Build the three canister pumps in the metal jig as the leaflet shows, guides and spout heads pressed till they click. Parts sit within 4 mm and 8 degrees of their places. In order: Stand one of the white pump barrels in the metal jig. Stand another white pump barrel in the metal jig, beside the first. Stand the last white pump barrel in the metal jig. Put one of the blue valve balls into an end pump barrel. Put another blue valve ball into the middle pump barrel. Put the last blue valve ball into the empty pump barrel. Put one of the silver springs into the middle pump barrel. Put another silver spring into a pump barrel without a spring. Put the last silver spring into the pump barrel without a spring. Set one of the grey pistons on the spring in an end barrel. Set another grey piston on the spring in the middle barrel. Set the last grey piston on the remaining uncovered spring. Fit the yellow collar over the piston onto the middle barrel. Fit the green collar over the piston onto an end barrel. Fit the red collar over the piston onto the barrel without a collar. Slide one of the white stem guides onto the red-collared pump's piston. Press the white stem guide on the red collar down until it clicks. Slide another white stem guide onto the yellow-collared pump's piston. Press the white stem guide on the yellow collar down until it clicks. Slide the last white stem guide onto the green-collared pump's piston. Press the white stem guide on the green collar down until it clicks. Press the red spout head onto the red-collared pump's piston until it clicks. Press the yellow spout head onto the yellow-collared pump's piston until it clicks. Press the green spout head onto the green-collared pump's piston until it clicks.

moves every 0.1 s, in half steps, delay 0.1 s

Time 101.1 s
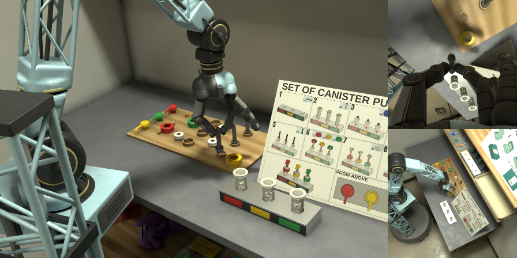C528 R503651527503600501596497526007t500483675i530600675m500513678r470601674e436500480

R542482403499500497500
R545492410
R544500426
R532502447
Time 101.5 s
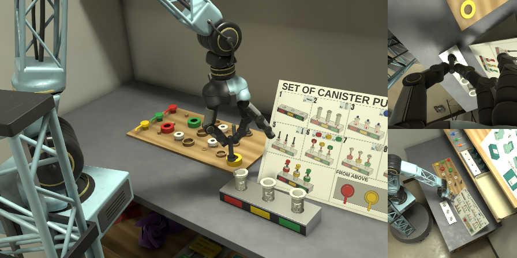C528 R511649509504600502596496526007t500483675i530600675m500513678r470601674e434500474

R521504468
R509504487
hold
R500500500
